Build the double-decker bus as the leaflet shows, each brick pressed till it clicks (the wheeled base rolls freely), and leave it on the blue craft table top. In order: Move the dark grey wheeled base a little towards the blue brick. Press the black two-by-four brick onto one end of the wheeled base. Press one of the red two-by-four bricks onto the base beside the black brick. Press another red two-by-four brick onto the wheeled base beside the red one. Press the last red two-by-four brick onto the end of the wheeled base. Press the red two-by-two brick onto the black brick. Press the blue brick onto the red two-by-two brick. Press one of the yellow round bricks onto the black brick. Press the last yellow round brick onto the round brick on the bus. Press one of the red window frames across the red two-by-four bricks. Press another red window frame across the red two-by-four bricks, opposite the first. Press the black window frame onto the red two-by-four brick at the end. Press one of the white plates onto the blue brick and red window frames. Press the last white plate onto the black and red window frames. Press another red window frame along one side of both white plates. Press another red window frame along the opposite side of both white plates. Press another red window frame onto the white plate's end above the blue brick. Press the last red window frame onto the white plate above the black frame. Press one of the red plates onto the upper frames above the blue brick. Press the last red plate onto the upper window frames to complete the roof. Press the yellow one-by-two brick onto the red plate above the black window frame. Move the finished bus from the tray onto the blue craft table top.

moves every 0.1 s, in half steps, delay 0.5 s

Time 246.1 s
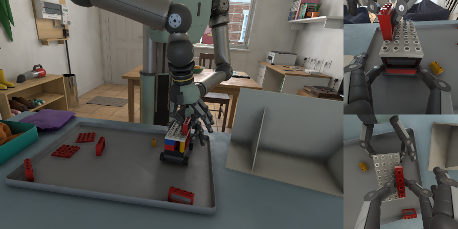C522 R516571400518597514595487472003t500487645i523578645m500508647r477578645e437476411 L514591416480543412404508526058t500539645i523423645m500464647r477422645e576551540

R499488502t500503501i500508494r500506495e500488500
R495472502t500499501i500506495m500502501r500504497
R485454499499496502500
R471444496497490501500t500498500
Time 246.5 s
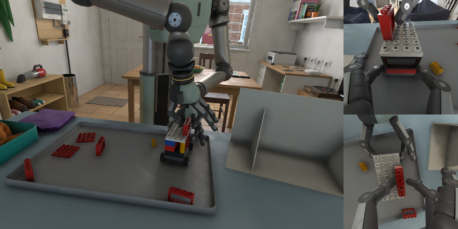C522 R516570400518597514595487472028t500476644i523594636m500522646r477596635e437476411 L514591416480543412404507526058t500539645i523423645m500464647r477422645e576551540

R445448484497484501500i500503497m500501500
R419464478497482501500e446468517
R403484474497480501500i500504496e442468524
R401502473495480502500i500504496
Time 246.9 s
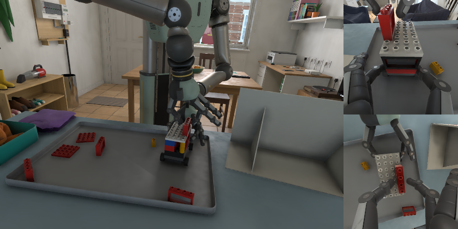C522 R514565400517598514596487474028t500477645i523601631m500522647r477602630e435472411 L514591416480543412404507526058t500539645i523423645m500464647r477422645e576551540

R401516473495478502500
R404524472496478503500
R403526474497480501500
R403526474496480500500
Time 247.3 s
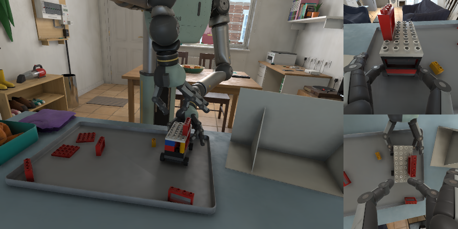C522 R499557395515598514598486486030t500476645i523600632m500523647r477603629e424466415 L514591416480543412404507526058t500539645i523423645m500464647r477422645e576550540

R403526474495480502500
R403526474495480502500
R406526473496480500500
R403526474496480500500e477500517
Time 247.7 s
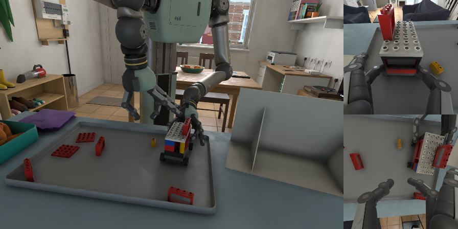C522 R477562388513598513599487503030t500476645i523600632m500523647r477603629e412467421 L514591416480543412404507526058t500540645i523423645m500464647r477422645e576550540

R403526474496478500500
R406524473494478499500
R403526474494480499500
R401528473494480499500
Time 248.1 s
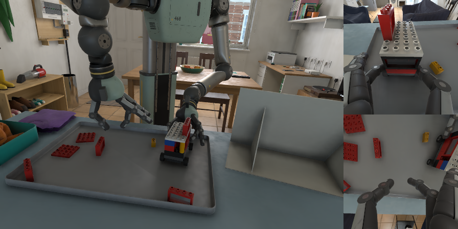C522 R456568382511599512598487518030t500476645i523600632m500523647r477603629e405469427 L514591416480543412404507526058t500540645i523423645m500464647r477422645e576550540

R404528472496480500500
R408526474496480500500
R412526474494478499500
R421526479494478499500
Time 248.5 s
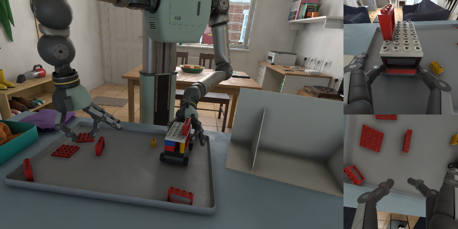C522 R432575375510599510593487535030t500476645i523600632m500523647r477603629e401470430 L514591416480543412404507526058t500540645i523423645m500464647r477422645e576550540

R440522484496482500500
R462516491496486498500
R481510497498492499500
hold
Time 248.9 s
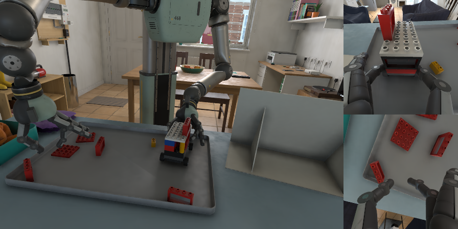C522 R414581369510599508587487548030t500476645i523600632m500523647r477603629e402472429 L514591416480543412404507526058t500540645i523423645m500464647r477422645e576550540

R501498503
hold
hold
hold
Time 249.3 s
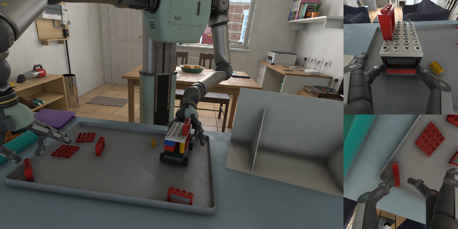C522 R404585366510599508581487557030t500476645i523600632m500523647r477603629e405475427 L514591416480543412404507526058t500540645i523423645m500464647r477422645e576550540

R500510500
R498524499
R496532500
R497532501
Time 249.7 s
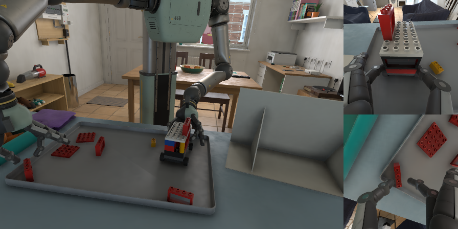C522 R404585367510599507581488557030t500476645i523600632m500523647r477603629e405475427 L514591416480543412404507526058t500540645i523423645m500464647r477422645e576550540

R499528502
R501522503
R501514503
R501506503
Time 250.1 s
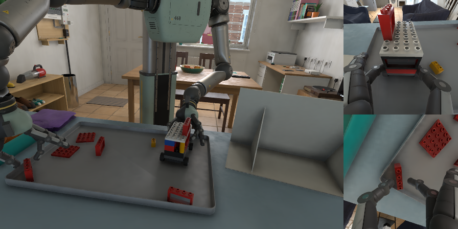C522 R404590366510599508581487557030t500476645i523600632m500523647r477603629e408478425 L514591416480543412404507526058t500540645i523423645m500464647r477422645e576550540

hold
hold
Rt500502500i500503497m500497500
Rt500505500m500494500
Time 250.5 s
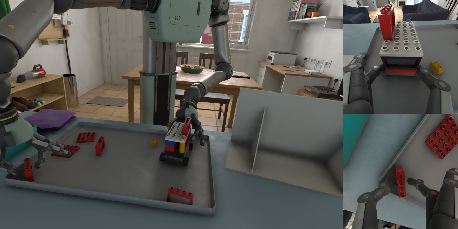C522 R403595366510599508581487557030t500476645i523600632m500523647r477603629e410481424 L514591416480543412404507526058t500540645i523423645m500464647r477422645e576550540

hold
R501498503t500505500m500494500
Rt500505500m500494500
Rt500505500m500494500
Rt500505500m500494500
